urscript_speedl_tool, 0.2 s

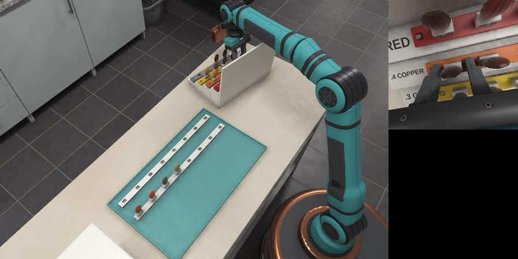R 209 995 1089, 22 94 -26, -76 0 -65, 38. Base. Camera 1096, 0 81 58, 100 0 0

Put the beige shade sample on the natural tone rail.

speedl(in_tool([0.022, -0.003, -0.058, 0.00, 0.00, 0.00]), a=5)
rq_move(167)
set_base([0.000, 0.000, 0.00])
